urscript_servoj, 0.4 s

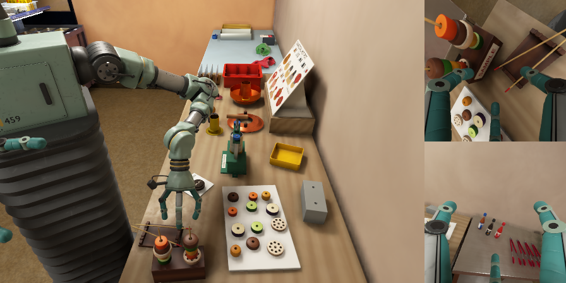R joints 47 20 -23 136 70 -83 140, 500 -5 506, 63 77 -7, 76 -63 -14, 142, tips 0 -82 147, 71 41 147, -71 41 147. L joints -11 64 -20 134 56 -66 104, 353 294 97, 47 -26 -85, -76 -61 -23, 90, tips 0 58 147, 44 -25 147, -43 -25 147. Torso joints 478. Base. Camera 886 129 764, -73 38 -57, 47 88 -2
servoj([0.8144, 0.3446, -0.4024, 2.3650, 1.2242, -1.4523, 2.4467]) # right
rq_move(0) # right
set_thumb([0.000, -0.082, 0.147]) # right
set_index([0.071, 0.041, 0.147]) # right
set_middle([-0.071, 0.041, 0.147]) # right
servoj([-0.1938, 1.1184, -0.3505, 2.3343, 0.9837, -1.1565, 1.8141]) # left
rq_move(94) # left
set_thumb([0.000, 0.058, 0.147]) # left
set_index([0.044, -0.025, 0.147]) # left
set_middle([-0.043, -0.025, 0.147]) # left
set_torso([0.478])
set_base([0.000, 0.000, 0.0000])

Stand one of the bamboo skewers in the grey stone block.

servoj([0.8138, 0.3464, -0.4010, 2.3684, 1.2257, -1.4524, 2.4483]) # right
servoj([-0.0682, 1.0499, -0.5476, 2.3590, 1.0556, -1.4412, 1.8210]) # left
rq_move(150) # left
set_thumb([0.000, 0.044, 0.145]) # left
set_index([0.028, -0.016, 0.134]) # left
set_middle([-0.027, -0.015, 0.133]) # left
set_base([0.000, 0.000, -0.0001])
